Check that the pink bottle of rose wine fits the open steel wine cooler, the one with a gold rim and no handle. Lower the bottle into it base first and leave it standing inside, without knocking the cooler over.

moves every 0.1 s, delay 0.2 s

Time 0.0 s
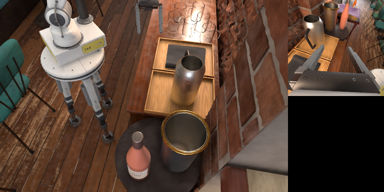C555 R506638427505553416400496491080e438552462

hold
R499497493501500500500
R498492483502500500500
R496486469504499500500
R495481458506499500500
R493479450506499500500
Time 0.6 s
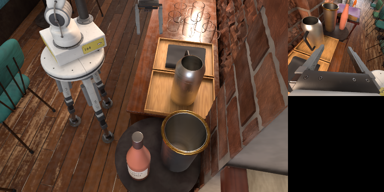C555 R506636422505555417400496491080e436551461

R494480449506499500500
R493480448506499501500
R493481448506498501500
R493483448506498500500
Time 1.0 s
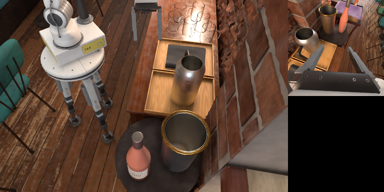C555 R503627401506563422401497489080e425548456

R493484447506499500500
R493486447506499500500
R493488447506499500500
R493489446506498500500
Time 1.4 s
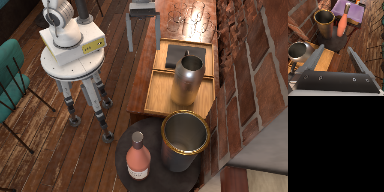C555 R500620379507570429401497487080e420547453

R494490446506498500500
R493491446506499500500
R493493446506499501500
R493496445506498501500
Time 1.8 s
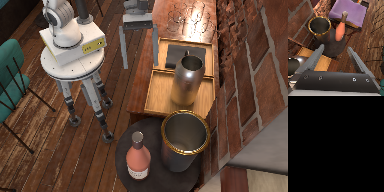C555 R498616355508576436401498485080e424548447

R494499444506498500500
R495502446506499500500
R495505448506499500500
R496507456505499500500
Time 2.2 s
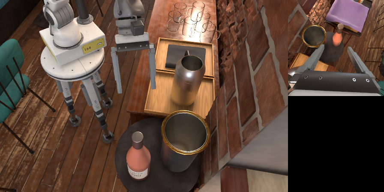C555 R495614329509583445401499483080e435555429

R497506468503499500500
R499504482
hold
R500500499
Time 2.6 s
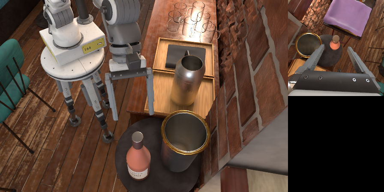C555 R494617315509586450402500482080e438562418

R500500500500500500500
hold
hold
R501506497
R502515491
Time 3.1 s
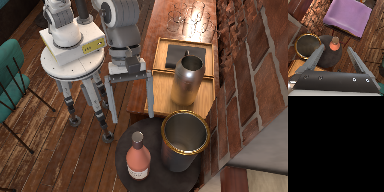C555 R494617314509586450402500482080e439563416

R503527484
R505537479500500500482
R505538478
R504532482
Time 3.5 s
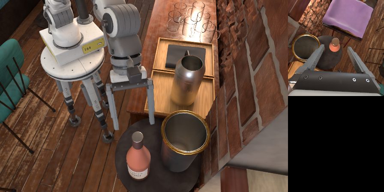C555 R494625310509586450402500482080e442567411

R502523487e508512491
R502516490
R502509494
R500504498
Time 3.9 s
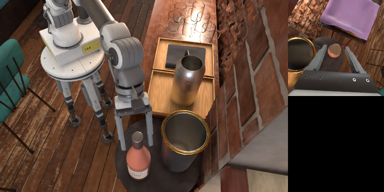C555 R496637303509586450402500482062e444572406

hold
R500499500499500500460
R500500500500500500460
R500500500500500500460
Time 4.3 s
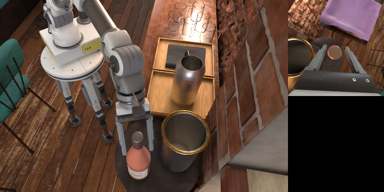C555 R496639302509586450402500482062e445574405

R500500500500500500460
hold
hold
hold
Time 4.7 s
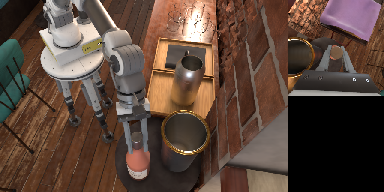C555 R497639302509586450402500482030e445574405

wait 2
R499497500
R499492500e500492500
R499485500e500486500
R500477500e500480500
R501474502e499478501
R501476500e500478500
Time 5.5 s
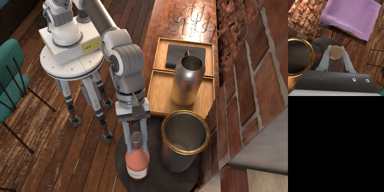C555 R496635301509586449402500482031e445569405

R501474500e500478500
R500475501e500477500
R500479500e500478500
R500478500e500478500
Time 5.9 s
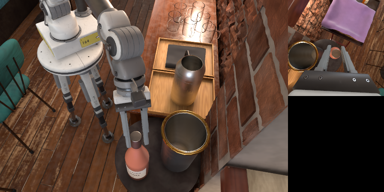C555 R496625301509586449402500482033e445561405

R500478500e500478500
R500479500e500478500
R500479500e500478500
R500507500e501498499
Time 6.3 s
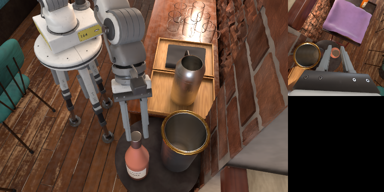C555 R496616301509586449402500482022e445552405

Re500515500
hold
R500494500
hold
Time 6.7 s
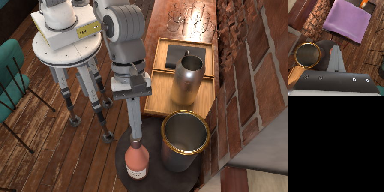C555 R496616301509586450402500482000e445550405

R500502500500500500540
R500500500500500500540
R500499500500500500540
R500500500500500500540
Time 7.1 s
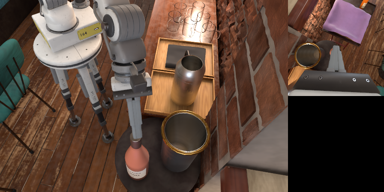C555 R496615302509586449402500482004e445551405

R500501500500500500540
R500500500500500500539
hold
hold
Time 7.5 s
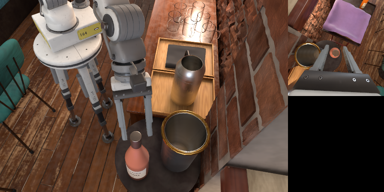C555 R496615301509586449402500482055e445551405

hold
hold
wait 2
R499510500
R498522500
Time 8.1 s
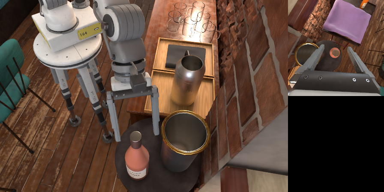C555 R496615301509586449402500482079e445551405

R498536500
R498541500500500500482
R499538500
R499530500
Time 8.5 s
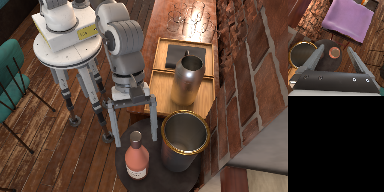C555 R496626302509586450402500482078e446552405

R500522501
R500515501
R500508500
hold
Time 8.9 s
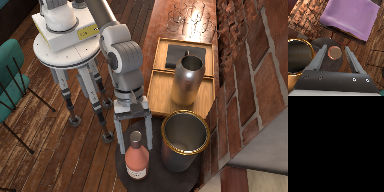C555 R495638302509586450402500482061e447555403

R500500500
R500500500500500500460
R500500500500500500460
R500499500500500500460
R500500500500500500460
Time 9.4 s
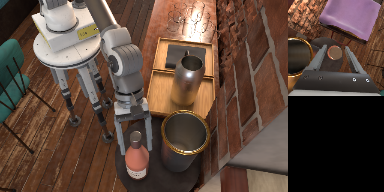C555 R495639302509586450402500482061e448555402

R500500500500500500467
hold
hold
hold
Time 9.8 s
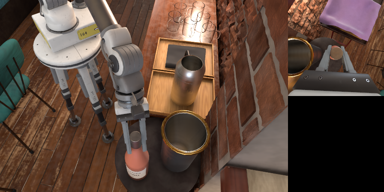C555 R496639302509586450402500482030e448556402

R499498500
R499493500e501494502
R499486500e502487502
R501476500e501480501
R502467500e498475502
R501463502e497472503
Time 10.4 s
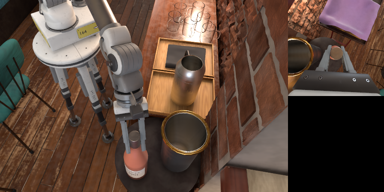C555 R495637301509586450402499482030e448553403

R499467502e497473503
R499470501e499475502
R500475501e500477501
R500475501e500477501
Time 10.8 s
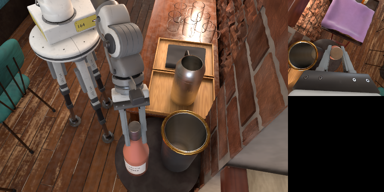C555 R495624302509586450402500482030e448543403

R500475502e499477501
R499476501e499478501
R499476501e499478501
R500476501e499477501
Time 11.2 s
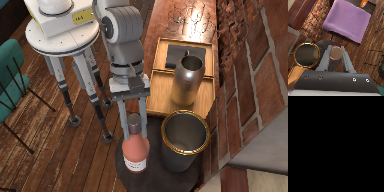C555 R495615302509586450402500482030e448534403

R500475502e500477501
R500478501e500478501
R499483501e500482500
hold
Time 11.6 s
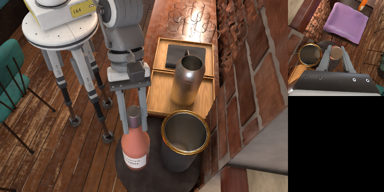C555 R495606301509586450402500482030e448525403

hold
R500496502
hold
hold
